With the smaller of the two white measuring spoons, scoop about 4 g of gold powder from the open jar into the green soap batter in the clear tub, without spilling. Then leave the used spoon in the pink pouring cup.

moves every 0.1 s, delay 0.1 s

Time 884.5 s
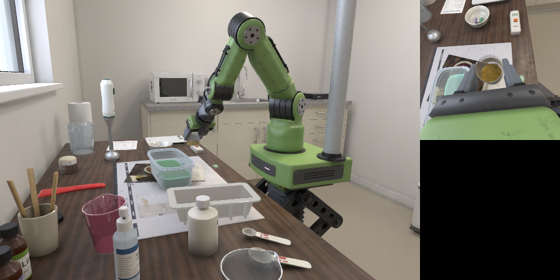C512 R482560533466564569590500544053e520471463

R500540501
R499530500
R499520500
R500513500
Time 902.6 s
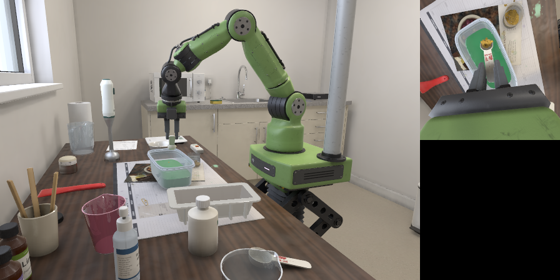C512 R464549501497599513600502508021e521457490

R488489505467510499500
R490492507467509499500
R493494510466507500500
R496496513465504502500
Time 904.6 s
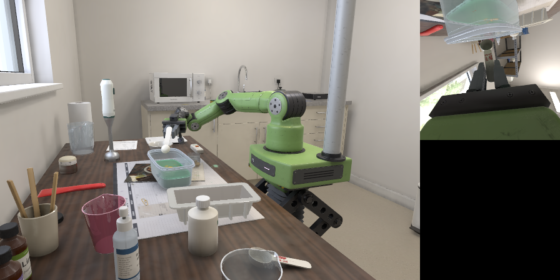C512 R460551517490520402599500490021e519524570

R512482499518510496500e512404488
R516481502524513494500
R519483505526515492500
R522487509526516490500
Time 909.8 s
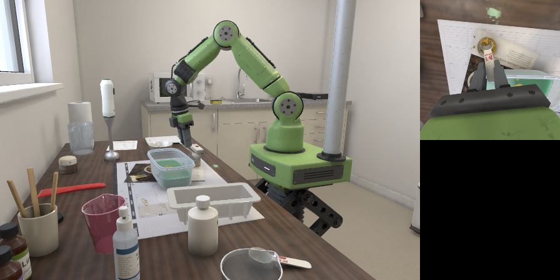C512 R475562525520597513556500417021e512462511

R496489496510499485500
R498494497507499490500
R500498499503500496500
R501499502
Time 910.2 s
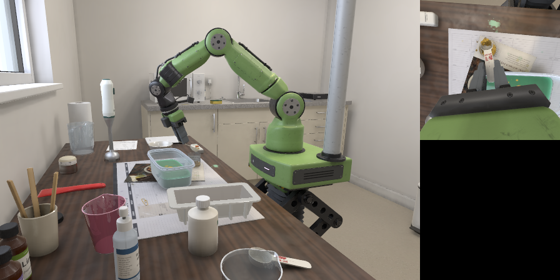C512 R474559524533592523557500418021e506468503

hold
hold
hold
hold
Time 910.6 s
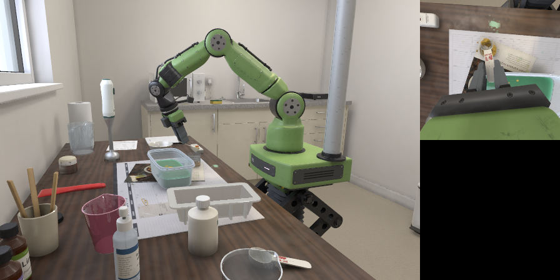C512 R474559524534591522556500417021e506469503

R499494498500498500500
R497488494500497500500
R491483486501494500500
R486482480501490500500
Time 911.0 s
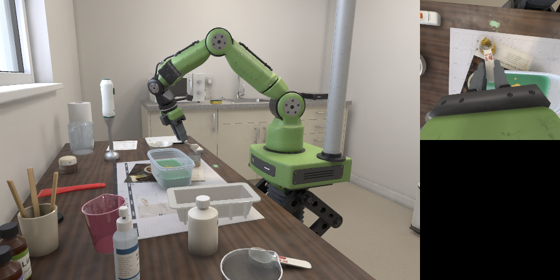C512 R472555521533591524560500420021e507468499

R480487473501487500500
R476494468500485500500
R476497467498484501500
R478496471494484504500
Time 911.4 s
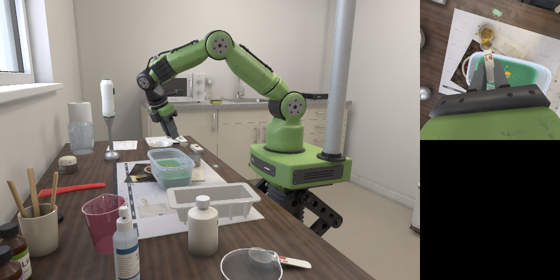C512 R463552510528591530574500433021e506471491

R486493482487487508500
R493491492479490512500
R497489498475492515500
R499489500474492515500
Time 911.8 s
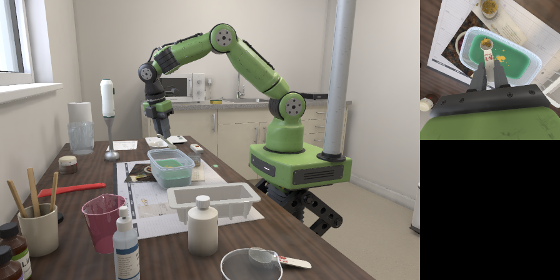C512 R458549503508599509586498449021e512463501

R500490501473492515500
R500492502473493515500
R502494506472495515500
R504496509472496514500
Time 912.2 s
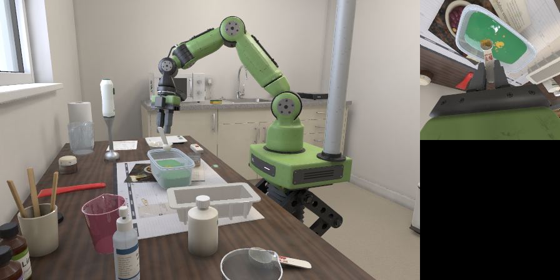C512 R457546503488595471591499459021e521457523

R506498512471498513500
R507500514470500513500
R508502516469500513500
R508503516469500513500
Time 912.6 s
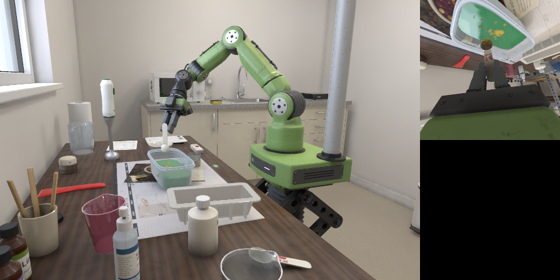C512 R460547509473571435592500462021e524466546

R507505515470501513500
R507507514471501512500
R507508512474500511500
R505507509479500509500
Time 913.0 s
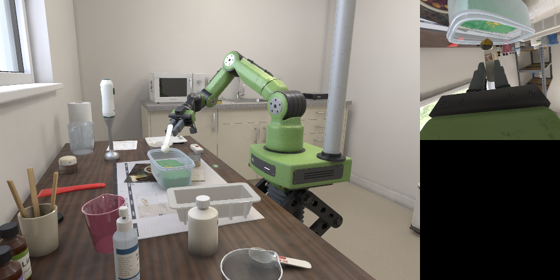C512 R462550515464533413592500461021e527490568

R504505505486500507500
R503503503491501504500
hold
hold
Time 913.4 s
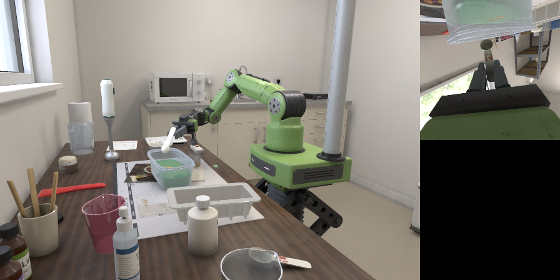C512 R463552517461517409592500461021e529501573

hold
hold
hold
hold
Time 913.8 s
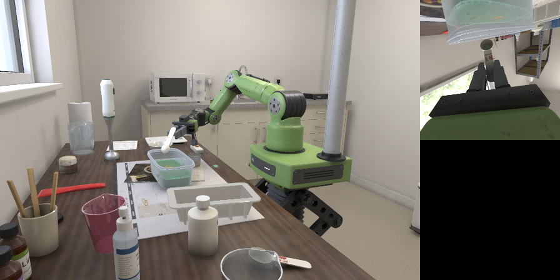C512 R463552517461517409592500461021e529502574

R501499499
hold
hold
hold
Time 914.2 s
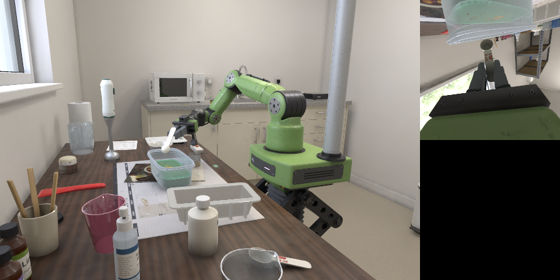C512 R463552517461517409592500461021e529502574

R500494495501500499500
R499488490503502498500
R498479481506504496500e501461486
R497472472509505494500
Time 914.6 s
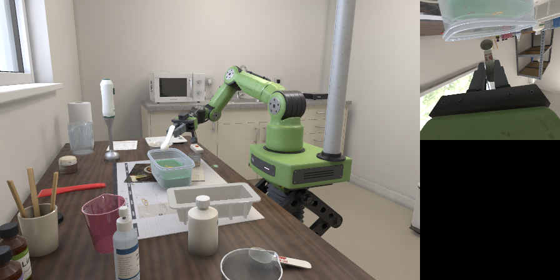C512 R462549514460521411591499459021e528498572

R495470460510506493500
R493474450511507492500
R491484442510506493500
R491492438509505494500
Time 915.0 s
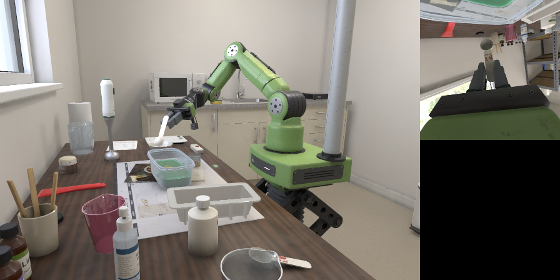C512 R459538496455538419587496450021e527474558

R490496436508505494500
R490497437508506494500
R490497437508506495500
R490497437509505495500
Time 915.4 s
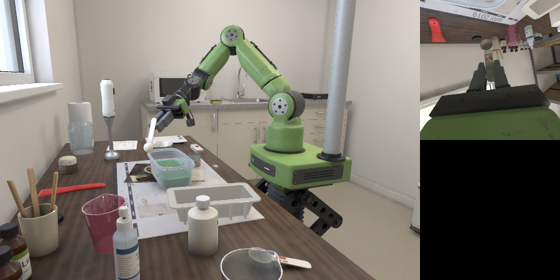C512 R455537468454551428582495443021e521462536

R490496437508505494500
R489496437508506494500e490497450
R489497438508506494500
R489498438508506494500
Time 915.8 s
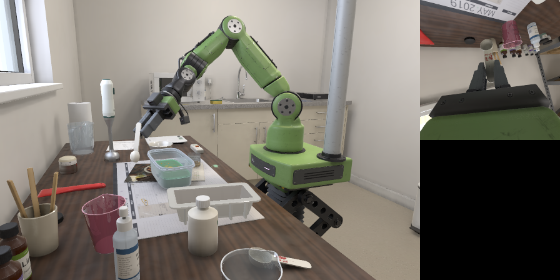C512 R450536441454563438578496437021e517458514

R489499438508506494500
R488498437508506494500
R488499440508505495500
R489502444508505495500
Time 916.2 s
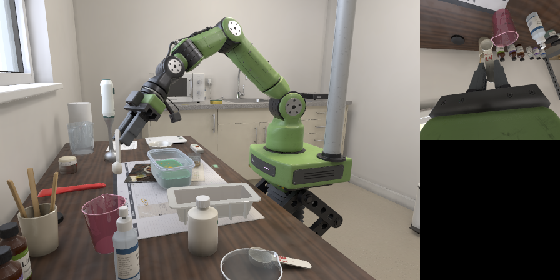C512 R445535410455575452571497430021e511467484

R491505451507505495500
R492508459506505495500
R494507472504503497500
R497504482503502498500
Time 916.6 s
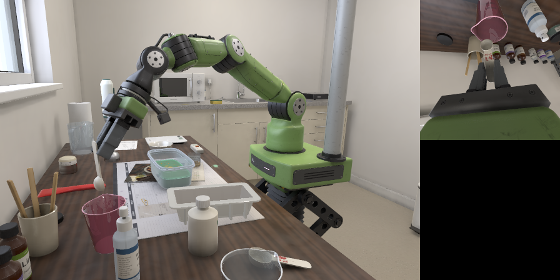C512 R442538393458582461567499426021e512480464

R499501492
hold
hold
hold
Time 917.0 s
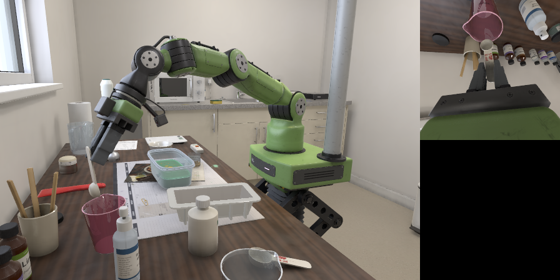C512 R441539389458583463566500425021e513490454

hold
hold
R501499504
hold
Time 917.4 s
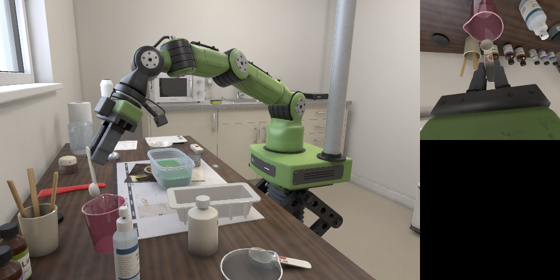C512 R441539390458583463566500425021e513490455

hold
hold
R501499502
R502503502
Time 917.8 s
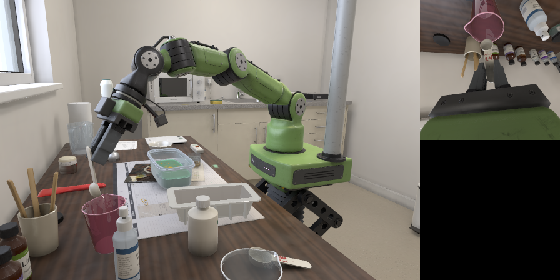C512 R441539390458583463566500425021e513489455

R503509502501499499500
R504519502502499498500
R504527501502500498500
R503532501502500498500
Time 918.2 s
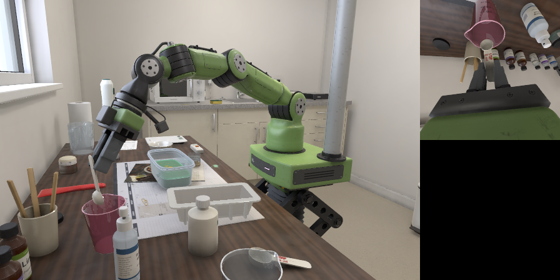C512 R442545390460585464567500426021e512491455

R502532502501500498500
R501529502501500499500
R500525502501500499500
R501520502
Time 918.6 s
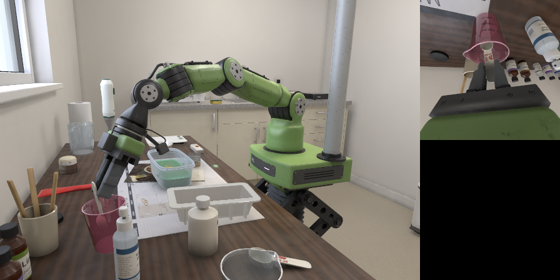C512 R442560390462586466567500426021e510498454

R501514502
R501509502
R501507501500500500510
R501504501500500500508
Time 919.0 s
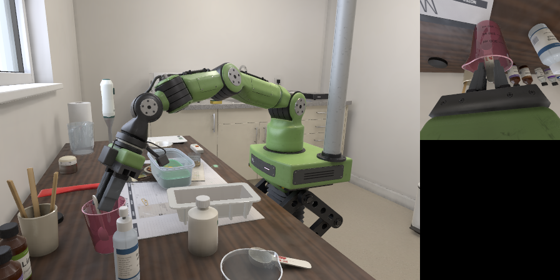C512 R442566390463587467567500425021e509500454

hold
hold
hold
hold
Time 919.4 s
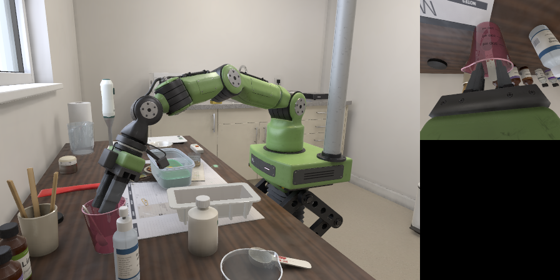C512 R442566390463587467567500425029e509501454

hold
hold
hold
hold
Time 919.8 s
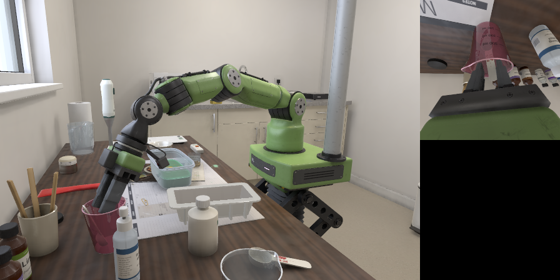C512 R442566390463587467567500426029e509501454

R501497501
hold
hold
hold
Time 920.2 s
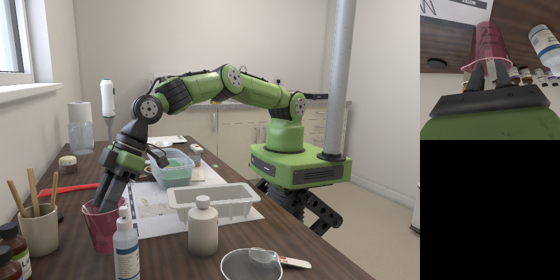C512 R442566390463587467567500426029e509501454

R503493503
R505486505
R509474509
R512465511
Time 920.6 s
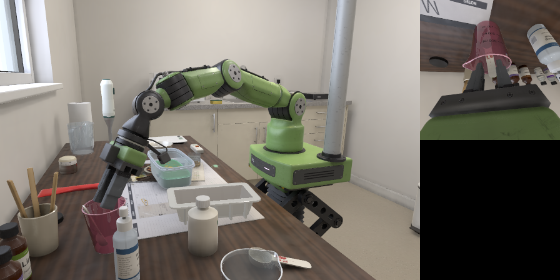C512 R444561392463587467567500425029e510494456

R513460514
R515462517502499499500
R517473531507495498500
R519487546512491497540
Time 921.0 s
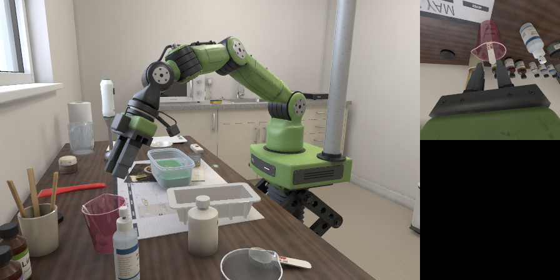C512 R449547397463587468568501426029e512482461

R521498558516489496540
R522503564518487496540
R523505567520486495540
R522504567520486495538
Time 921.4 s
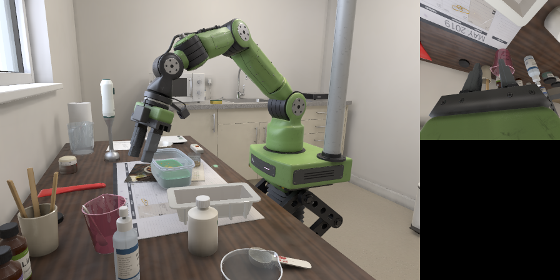C512 R458546422472594484580514441045e516468472

R522504567520486495500
R521504568520486495500
R521505568521485495500
R521505568521485495500
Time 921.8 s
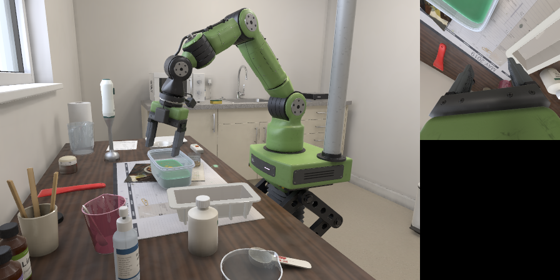C512 R468549454479597510592523468076e524458480

R520504568522485495500
R519503568522485495500
R518503568522485495500
R518504567522485495500
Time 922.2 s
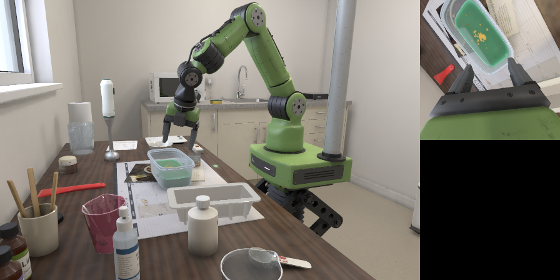C512 R475550478481593532597523492076e528455481

R517505564522485496500
R516506560521485496500
R514508553519486496500
R512511547518487496500
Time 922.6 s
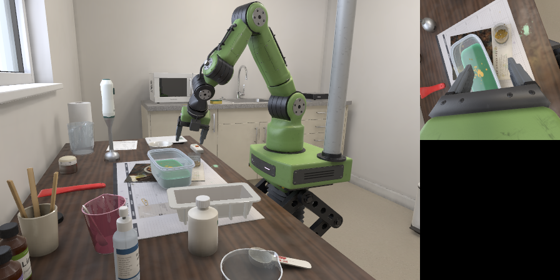C512 R482554507476579556596514522076e529454481

R511513542518487496500
R510513538517489496500e477521489
R507510528512492498500
R505506518507494499500
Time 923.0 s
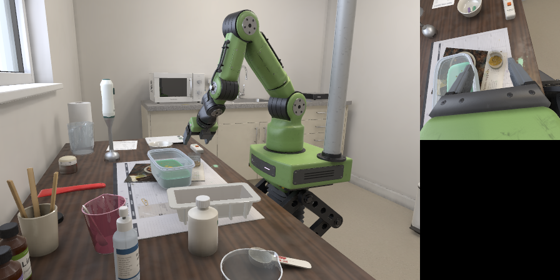C512 R485559521470567568592503538076e522460477

R503502509504497499500
hold
hold
hold
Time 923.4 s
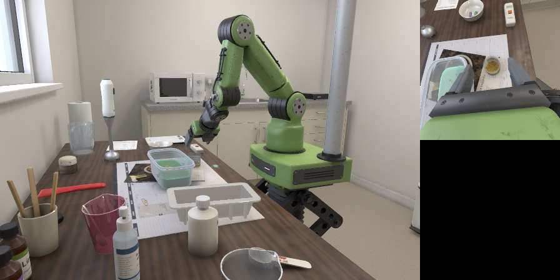C512 R486560525468564570591500542076e519464475

hold
hold
R500500501
hold
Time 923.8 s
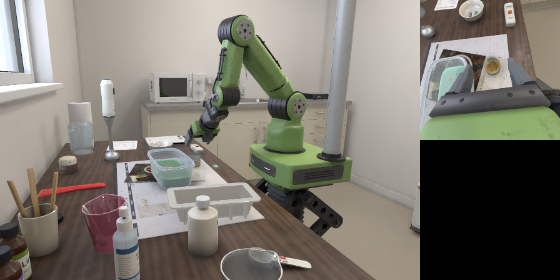C512 R486560524468564570591500542076e519464475

R501500501
hold
hold
R500505502500500500497
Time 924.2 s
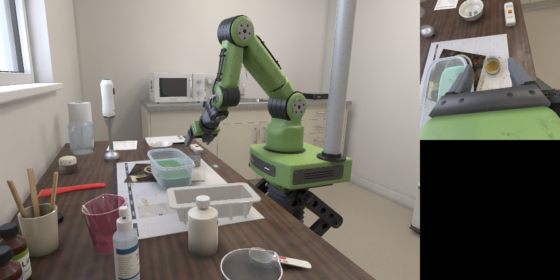C512 R486560524468564570591500542076e519464475

R499512505
R497522508
R496529510500500500497
R496527510
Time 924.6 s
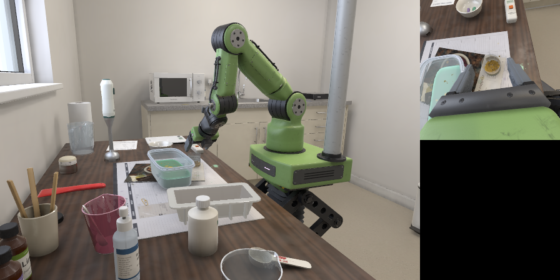C512 R485569527468564570591499542070e511473473

R497521510
R497516510
R497513511
R497510509
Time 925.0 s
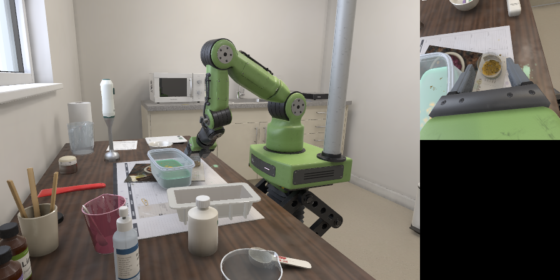C512 R483577531468564570591499542070e505481474

R497507508
R499503505
hold
R501499501
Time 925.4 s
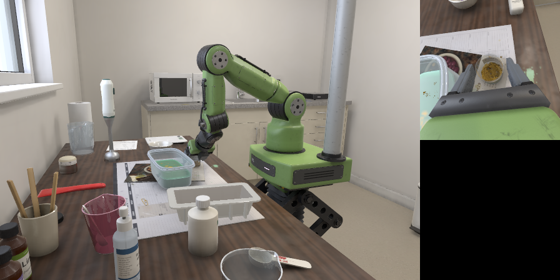C512 R482579533468564570591499542070e503484475

R500499501499500500497
hold
hold
R501499500500500501497
